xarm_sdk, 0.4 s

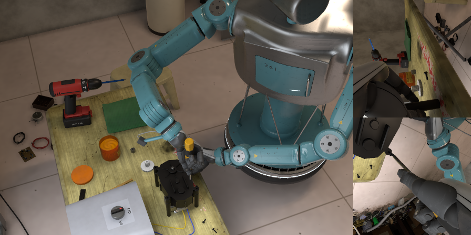R 674 -106 258, 69 64 -33, -69 46 -56, 0, tips 77 85 82, 23 38 64, 4 34 62. L 533 -216 40, 62 -48 -62, 49 86 -17, 5, tips 15 -33 124, 16 -61 126, 7 -45 63. Camera 1331 165 1314, -59 -30 -75, -42 90 -3
right.set_servo_cartesian([673.8, -105.9, 258.5, -120.2, 49.4, -70.8])
right.set_gripper_position(0)
right.move_thumb(76.9, 84.5, 82.4)
right.move_index(23.0, 37.6, 64.1)
right.move_middle(4.4, 34.4, 61.6)
left.set_servo_cartesian([533.2, -215.6, 40.0, -164.7, 50.1, 162.3])
left.set_gripper_position(47)
left.move_thumb(15.5, -32.6, 124.3)
left.move_index(15.5, -61.2, 125.6)
left.move_middle(6.7, -44.6, 62.8)

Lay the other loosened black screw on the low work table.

right.set_servo_cartesian([697.5, -182.1, 274.6, -120.1, 49.4, -80.0])
right.move_thumb(64.1, 95.4, 79.4)
right.move_index(22.8, 41.9, 57.4)
right.move_middle(5.0, 37.1, 55.8)
left.set_servo_cartesian([517.8, -186.1, 68.8, -168.7, 48.2, 162.0])
left.set_gripper_position(139)
left.move_thumb(15.5, -25.8, 124.3)
left.move_index(15.1, -68.0, 125.2)
left.move_middle(6.7, -44.8, 70.1)
